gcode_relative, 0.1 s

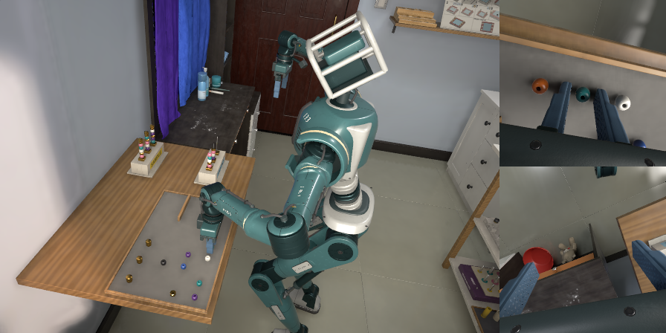R 302 -291 300, 0 0 -100, 0 100 0, 110. L 294 390 20, -1 0 -100, -19 98 0, 28. Base. Camera -13 1121 883, 23 -79 -57, -94 -34 10

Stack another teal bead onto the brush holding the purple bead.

T2 G91 G1 X0.0 Y0.1 Z-0.4 A0.0 B0.0 C0.0 S12.0
